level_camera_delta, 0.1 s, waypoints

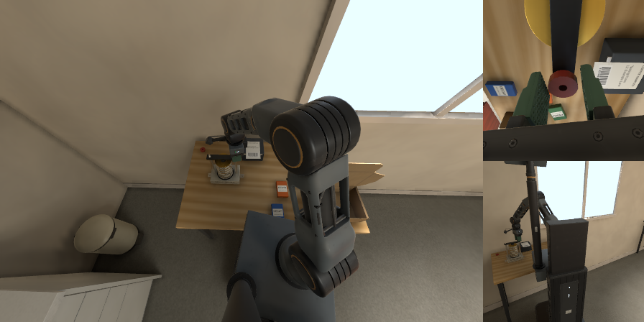R -25 579 399, 0 100 -1, -18 1 98, 38. Base. Head 13 58. Camera 782, 0 85 53, 100 0 0

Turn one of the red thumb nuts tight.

R499500500500445500500 B500500500 E498500
